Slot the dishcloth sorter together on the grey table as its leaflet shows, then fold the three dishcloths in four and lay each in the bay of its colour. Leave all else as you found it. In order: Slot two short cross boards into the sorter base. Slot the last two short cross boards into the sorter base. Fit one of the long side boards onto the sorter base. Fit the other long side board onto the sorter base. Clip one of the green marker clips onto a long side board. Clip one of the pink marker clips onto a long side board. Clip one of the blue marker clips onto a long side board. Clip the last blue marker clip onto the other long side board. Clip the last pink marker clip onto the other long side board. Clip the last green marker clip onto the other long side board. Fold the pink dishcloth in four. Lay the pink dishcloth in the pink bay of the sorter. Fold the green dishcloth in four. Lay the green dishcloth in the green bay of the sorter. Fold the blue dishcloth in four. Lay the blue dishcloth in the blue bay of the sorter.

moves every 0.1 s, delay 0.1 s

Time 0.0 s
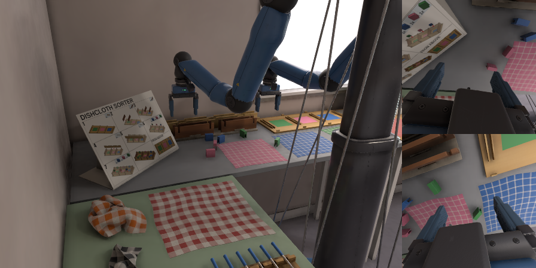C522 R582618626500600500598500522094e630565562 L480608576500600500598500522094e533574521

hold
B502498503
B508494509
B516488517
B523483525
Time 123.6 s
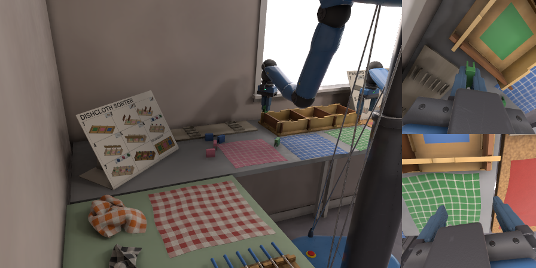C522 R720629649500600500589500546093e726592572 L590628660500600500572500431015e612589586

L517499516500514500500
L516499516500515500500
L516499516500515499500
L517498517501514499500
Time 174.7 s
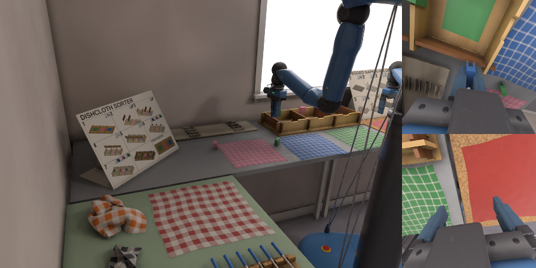C522 R750629650500600500593500538093e750592573 L601629643499600500546500411015e639594576

L539499517500505499500
L539500518500505499500
L539500517500504499500
L539499516500504500500
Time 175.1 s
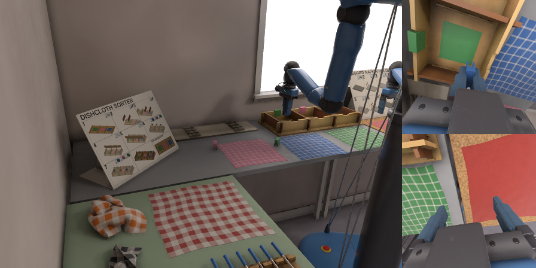C522 R750629650500600500593500538093e750592573 L618629650500600500539500408015e641593577

L539499514501504500500
L540500510
L541500508500501499500
L542500507500501499500
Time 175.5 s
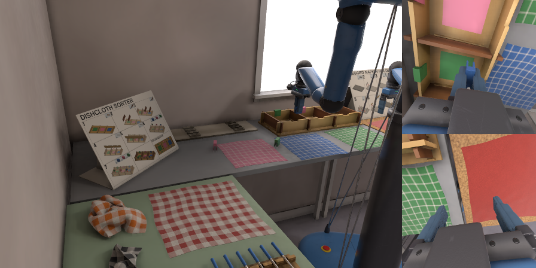C522 R750629650500600500593500538093e750592573 L636629655499600500535500406015e642593579

L542500506500501499500
L542500506
L542499507500501499500
L541500507
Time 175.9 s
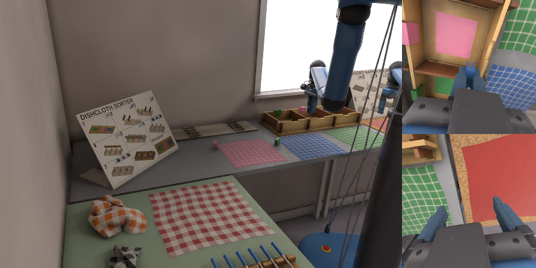C522 R750629650500600500593500538093e750592573 L654629657499600500534500406015e645593582

L541500507
L542500506500501500500
L542499506
L542499506500501499500
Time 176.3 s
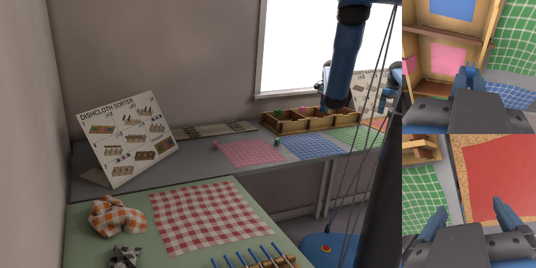C522 R750629650500600500593500538093e750592573 L675629660499600500533500406015e650591588

L542500506
L541501506
L540502507500501500500
L534504506
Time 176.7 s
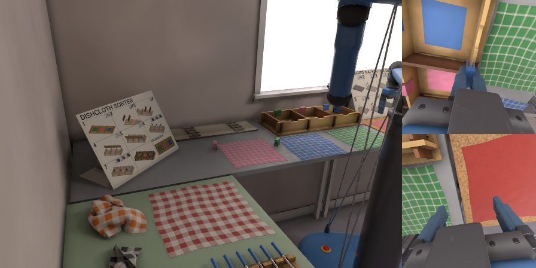C522 R750629650500600500593500538093e750592573 L691629663499600500532500405015e657589595

L526504505
L517503504
L510502502
L505501501
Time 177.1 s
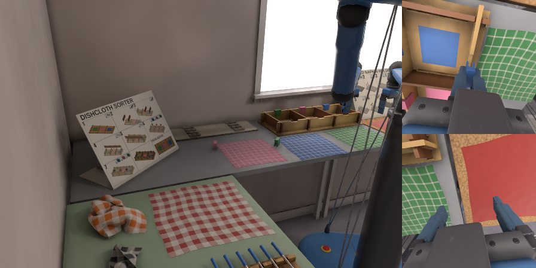C522 R750629650500600500593500538093e750592573 L702631665499600500531500405015e661587598

hold
hold
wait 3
L499500500
L499501500501500499500
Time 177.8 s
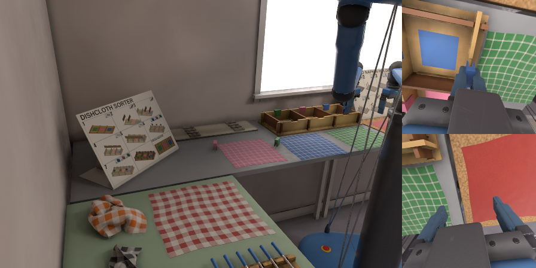C522 R750629650500600500593500538093e750592573 L702631665499600500531500405015e661587598

L499503500
L500504499
L500505499
L500505500
